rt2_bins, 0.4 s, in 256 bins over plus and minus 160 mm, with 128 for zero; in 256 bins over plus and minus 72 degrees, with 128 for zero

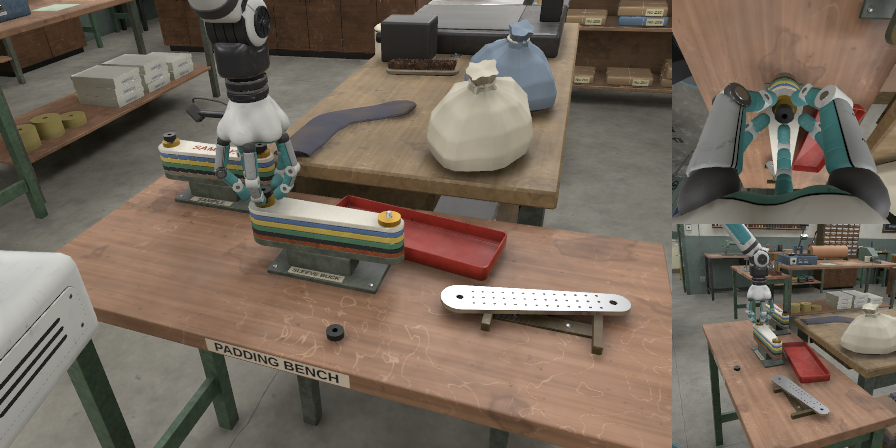R 592 -110 935, 0 0 -100, 41 -91 0, 38, tips 0 -27 146, 26 -8 147, 16 22 147, -16 21 146, -26 -9 146. Base. Camera -136 -369 1333, 83 17 -53, 16 -99 -6

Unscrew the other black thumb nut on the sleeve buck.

0 128 128 128 128 127 49 193 128 128 128 128 128 128 128 128 128 128 128 128 128 128 128 128 128 128
